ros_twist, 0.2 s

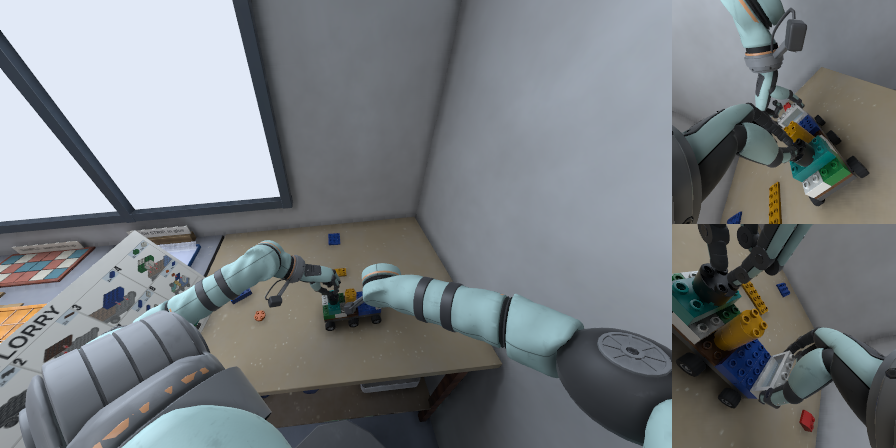R 431 230 82, 15 -12 -98, 68 73 2, 39, tips 12 5 105, 12 74 105, 5 38 54. L 344 311 113, 20 -17 -97, -74 62 -26, 0, tips 12 -32 104, 13 -48 106, 5 -36 62. Base. Head 40 35. Camera 101 58 623, 58 53 -63, 64 -77 -5

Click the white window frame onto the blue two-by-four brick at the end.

right_twist: {linear: {x: -0.004, y: 0.001, z: -0.020}, angular: {x: 0.00, y: 0.00, z: 0.00}}
right_gripper: {position: 0.024}
right_thumb: {thumb_x: 0.000, thumb_y: 0.000, thumb_z: 0.000}
right_index: {index_x: 0.004, index_y: -0.006, index_z: -0.005}
right_middle: {middle_x: 0.000, middle_y: 0.000, middle_z: -0.007}
left_twist: {linear: {x: -0.002, y: 0.000, z: 0.001}, angular: {x: 0.00, y: 0.00, z: 0.00}}
left_gripper: {position: 0.011}
left_thumb: {thumb_x: 0.000, thumb_y: 0.000, thumb_z: 0.000}
left_index: {index_x: 0.000, index_y: 0.000, index_z: 0.000}
left_middle: {middle_x: 0.000, middle_y: 0.000, middle_z: 0.000}
cmd_vel: {linear: {x: 0.000, y: 0.000}, angular: {z: 0.00}}
head: {pan: 0.00, tilt: 0.00}
